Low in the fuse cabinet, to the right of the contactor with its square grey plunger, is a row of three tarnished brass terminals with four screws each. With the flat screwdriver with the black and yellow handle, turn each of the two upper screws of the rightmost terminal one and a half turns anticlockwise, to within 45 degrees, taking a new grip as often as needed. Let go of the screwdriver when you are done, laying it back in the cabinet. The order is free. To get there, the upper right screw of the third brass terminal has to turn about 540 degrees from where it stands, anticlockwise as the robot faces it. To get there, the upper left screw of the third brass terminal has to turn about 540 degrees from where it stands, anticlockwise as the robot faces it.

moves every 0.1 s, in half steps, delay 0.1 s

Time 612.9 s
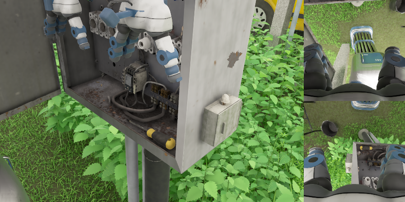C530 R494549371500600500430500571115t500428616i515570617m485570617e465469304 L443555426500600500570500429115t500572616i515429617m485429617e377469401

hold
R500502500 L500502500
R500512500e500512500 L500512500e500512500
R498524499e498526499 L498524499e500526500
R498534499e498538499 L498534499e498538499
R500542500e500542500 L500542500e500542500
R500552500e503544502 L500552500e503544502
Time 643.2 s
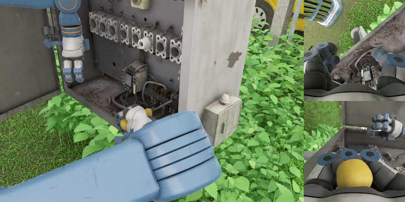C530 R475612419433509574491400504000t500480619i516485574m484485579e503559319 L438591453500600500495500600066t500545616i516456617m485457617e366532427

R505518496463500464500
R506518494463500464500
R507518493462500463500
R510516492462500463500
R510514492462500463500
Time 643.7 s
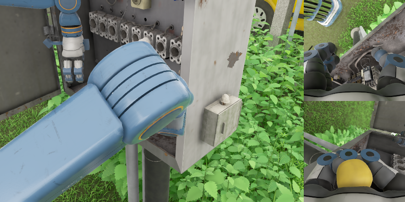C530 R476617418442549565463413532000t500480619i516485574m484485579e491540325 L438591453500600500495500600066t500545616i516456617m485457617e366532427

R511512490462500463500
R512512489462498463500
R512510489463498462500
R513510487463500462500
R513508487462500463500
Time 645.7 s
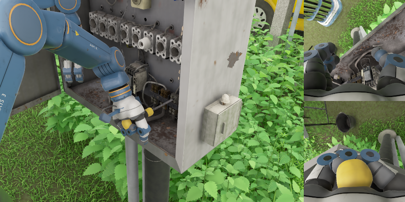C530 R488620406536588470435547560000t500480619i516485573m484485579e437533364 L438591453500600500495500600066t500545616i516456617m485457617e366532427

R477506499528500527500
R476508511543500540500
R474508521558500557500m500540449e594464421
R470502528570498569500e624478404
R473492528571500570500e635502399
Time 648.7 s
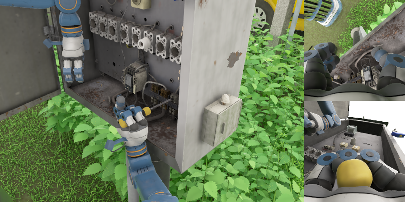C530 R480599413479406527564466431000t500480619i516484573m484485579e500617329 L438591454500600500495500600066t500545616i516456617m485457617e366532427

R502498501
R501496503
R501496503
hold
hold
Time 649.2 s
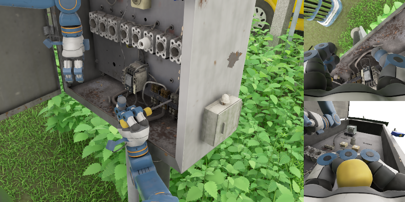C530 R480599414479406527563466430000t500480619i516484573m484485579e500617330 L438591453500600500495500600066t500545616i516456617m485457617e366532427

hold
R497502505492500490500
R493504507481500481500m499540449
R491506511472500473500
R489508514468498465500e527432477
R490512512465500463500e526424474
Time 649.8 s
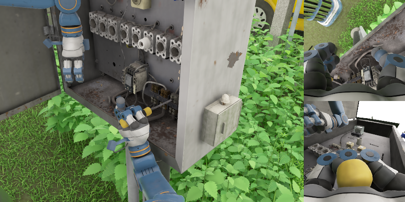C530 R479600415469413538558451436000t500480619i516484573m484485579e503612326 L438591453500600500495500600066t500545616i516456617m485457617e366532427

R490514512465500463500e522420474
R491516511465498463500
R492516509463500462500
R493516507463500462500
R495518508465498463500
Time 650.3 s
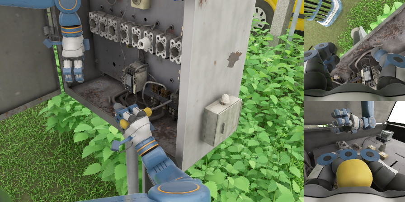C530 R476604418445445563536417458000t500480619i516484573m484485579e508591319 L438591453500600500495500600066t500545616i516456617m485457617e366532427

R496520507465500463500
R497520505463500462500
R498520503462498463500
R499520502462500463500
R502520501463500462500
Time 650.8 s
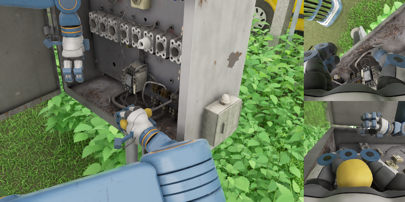C530 R475609419434485573508401487000t500480619i516484573m484485579e506568318 L438591453500600500495500600066t500545616i516456617m485457617e366532427

R503520499465498463500
R504518498463498464500
R505518496462500463500
R506518494463500462500
R507518493463498462500
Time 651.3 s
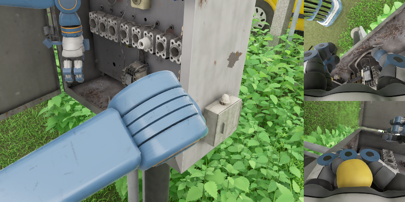C530 R476614419436532570475405520000t500480619i516484573m484485579e497547322 L438591453500600500495500600066t500545616i516456617m485457617e366532427

R510516492462498463500
R510514492463500464500
R511514490463500464500m500540449
R512512489462500463500e425456549
R512510489463500462500e423462553
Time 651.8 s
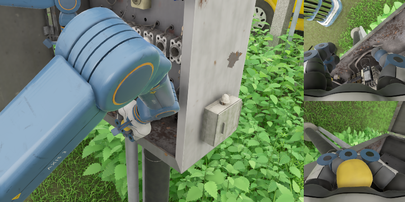C530 R478619416454571553447430549000t500480619i516484573m484485579e482532331 L438591453500600500495500600066t500545616i516456617m485457617e366532427

R512510489463500462500e426472552
R516508486462500463500e427480553
R516506486462498463500
R516502486463498462500m500540449
R516502486463500462500
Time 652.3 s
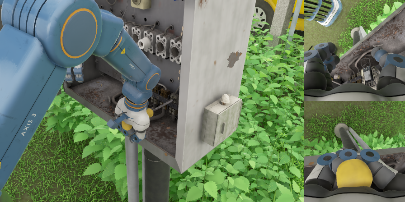C530 R482622412485597520430475567000t500480619i516484573m484485579e463525344 L438591453500600500495500600066t500545616i516456617m485457617e366532427

R516500486463500462500
R516498486461500461500
R516496486460500462500
R515494488463500464500
R514492490468498468500
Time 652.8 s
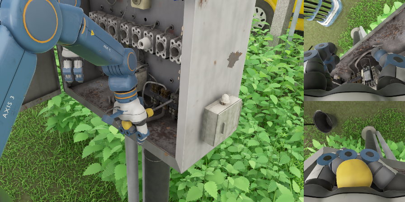C530 R486621408519597486430523567000t500480619i516484573m484485579e445528358 L438591453500600500495500600066t500545616i516456617m485457617e366532427

R510492492474498474500i498538455
R507496497485500486500
R503498499494500494500
hold
hold
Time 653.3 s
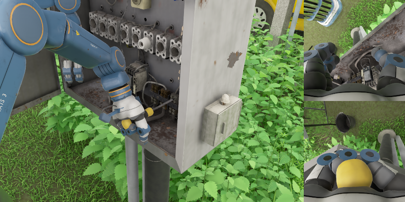C530 R487620407535589470436546561000t500480619i516484573m485485579e438532364 L438591453500600500495500600066t500545616i516456617m485457617e366532427

R492500497505500503500
R485502493513500513500
R478506498528498527500e529466459
R475506510543498540500
R474506521558500557500
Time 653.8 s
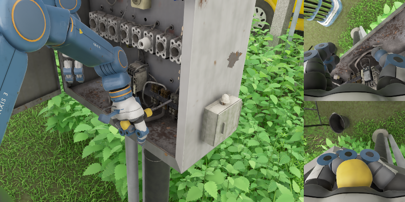C530 R485621406525595479431532565000t500480619i516484573m484485579e441528359 L438591454500600500495500600066t500545616i516456617m485457617e366532427

R472504529570500569500
R474492529571500570500
R475484524569500566500
R476480523566500564500
R480474520566500564500e615570425
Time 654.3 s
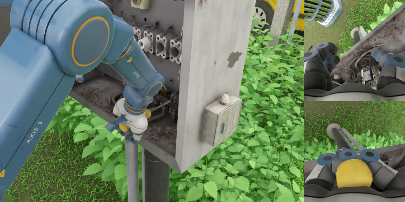C530 R478621413469587537436452560000t500480619i516484573m484485579e472526336 L438591453500600500495500600066t500545616i516456617m485457617e366532427

R484470518567500565500
R486464515571500570500
R490456512579500577500
R498450506584500580500
R507448497584502580500e555694485
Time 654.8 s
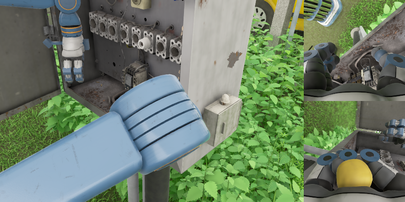C530 R473612418433517572486402510000t500480619i516484573m484485579e502555319 L438591453500600500495500600066t500545616i516456617m485457617e366532427

R514452490584502580500e524692511 Le502500501
R517458485582502579500
R519468481573502571500
R519476479561500561500
R515486481548500548500
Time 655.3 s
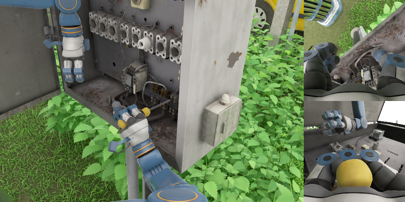C530 R477601416456425550550434444000t500480619i516484573m484485579e506602322 L439591454500600500495500600066t500545616i516456617m485457617e366532427

R511492486535502534500
R509496494520502517500
R504496500
R501496503502500501500
hold
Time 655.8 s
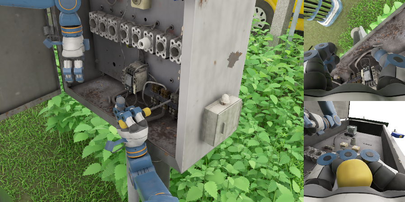C530 R480599413479406527563466430000t500480619i516484573m484485579e500617329 L438591454500600500495500600066t500545616i516456617m485457617e366532427

R500500500
R503502499
R500500500
R499494502
R500498500
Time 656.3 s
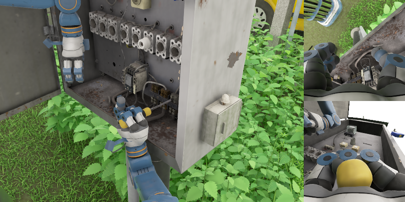C530 R480599413479406526563466430000t500480619i516484573m484485579e500617329 L438591454500600500495500600066t500545616i516456617m485457617e366532427

R502504497
R503502499
R501498503
R502496504
hold
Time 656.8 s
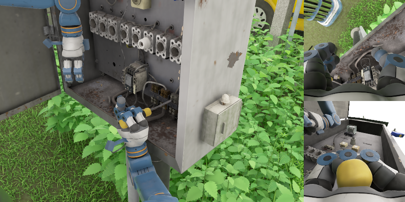C530 R480599413480406527563466430000t500480619i516484573m484485579e500617329 L438591453500600500495500600066t500545616i516456617m485457617e366532427

hold
R502498504
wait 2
R501500498
R498500496
hold
R496496500
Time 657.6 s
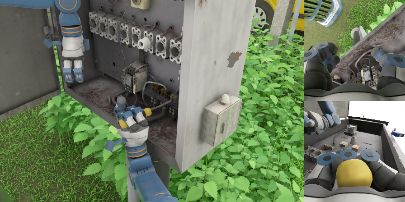C530 R480599413480406527563466430000t500480619i516484573m484485579e500617329 L438591454500600500495500600066t500545616i516456617m485457617e366532427

R497494501
R499496502
R500500500
R501502498
R500498500i498538455
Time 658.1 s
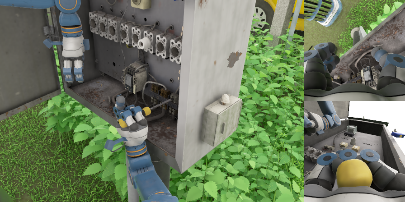C530 R480599414479406527563466430000t500480619i516484573m484485579e500617329 L438591454500600500495500600066t500545616i516456617m485457617e366532427

R499494502
R500498500
R502504497
R503502499
hold
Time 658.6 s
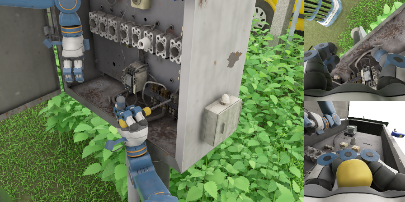C530 R480599413479406527563466430000t500480619i516484573m484485579e500617329 L438591454500600500495500600066t500545616i516456617m485457617e366532427

R501496503
R501498503
hold
R500498500
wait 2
R498500503492498490500
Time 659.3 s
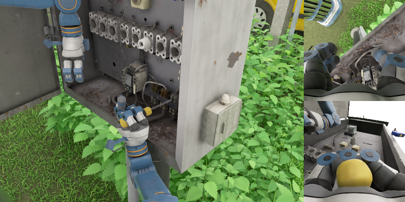C530 R480599414480406527563466430000t500480619i516484573m484485579e499617330 L438591454500600500495500600066t500545616i516456617m485457617e366532427

R495504508483498482500
R491506511474500474500
R490508512468500468500m499540449
R490512512467498467500e525428476
R491514511466498464500i497538455
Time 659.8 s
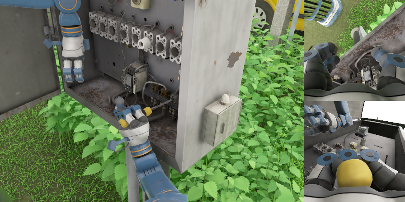C530 R478600416464417543556444438000t500480619i516484573m484485579e504609324 L438591454500600500495500600066t500545616i516456617m485457617e366532427

R491514511466500464500m499540449
R492514509465500466500
R492516509465498466500
R493518507466498464500
R496518507466500464500i497538455
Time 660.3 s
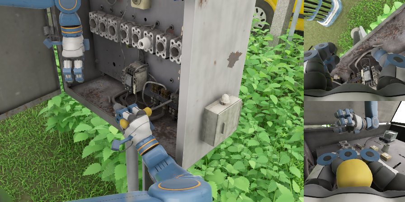C530 R476604418443449564534414461000t500480619i517484573m484485579e508589319 L438591453500600500495500600066t500545616i516456617m485457617e366532427

R497518505465500466500
R498518503465500466500
R498518503465498466500
R499516502470498469500
R502512501477500476500i498538455
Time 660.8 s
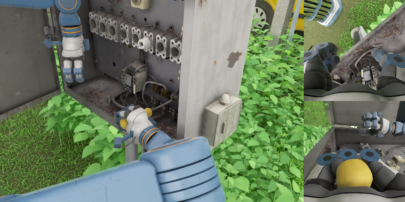C530 R475609419433491574504400491000t500480619i517484573m485485579e506567318 L438591453500600500495500600066t500545616i516456617m485457617e366532427

R502506501487500487500
hold
hold
R494496494505498503500m500540449
R489492488512498510500
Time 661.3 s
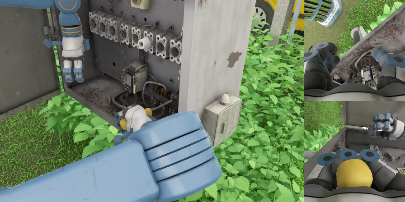C530 R475611419433506574494400502000t500480619i516484573m485485579e504560318 L438591453500600500495500600066t500545616i516456617m485457617e366532427

R487484491522500521500m500540449e514542493
R492478497531502532500
R496474502544500543500
R501470503555500552500
R504468498558500554500
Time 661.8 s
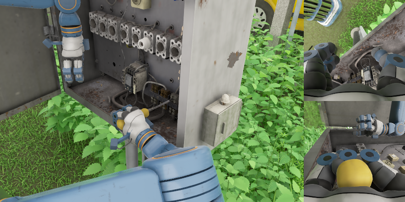C530 R473607418436471571518404478000t500480619i516484573m484485579e508576317 L438591454500600500495500600066t500545616i516456617m485457617e366532427

R506472494556500553500
R506480494542500542500
R502488497526500526500
R501494498513500513500
R502498501i498538455
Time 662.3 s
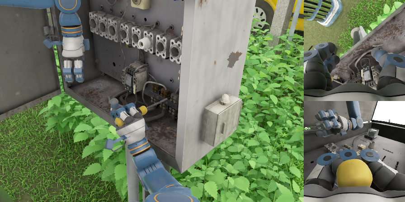C530 R474601418458423548552437443000t500480619i516484573m484485579e505605324 L438591454500600500495500600066t500545616i516456617m485457617e366532427

R501496503m500540449
R500496504
R502500501
hold
R500500500
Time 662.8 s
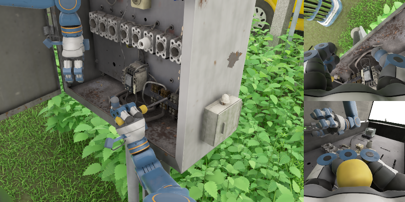C530 R475600418460421546553439441000t500480619i516484573m484485579e504607325 L438591454500600500495500600066t500545616i516456617m485457617e366532427

R496496502
R499498502
R504502498
hold
R502500501
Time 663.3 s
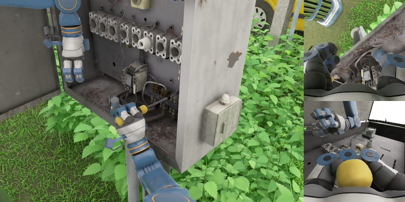C530 R475600418460421546553439442000t500480619i516484573m484485579e504607325 L438591454500600500495500600066t500545616i516456617m485457617e366532427

R502498504
R504498505
hold
hold
hold
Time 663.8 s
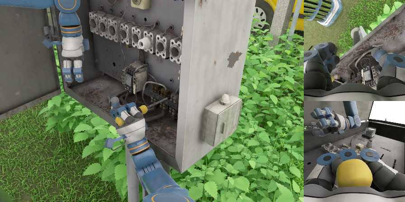C530 R475600418460421546553439442000t500480619i516484573m484485579e504607326 L438591453500600500495500600066t500545616i516456617m485457617e366532427

R500500500
R497498498
R498498496
hold
R498498499
R499498502
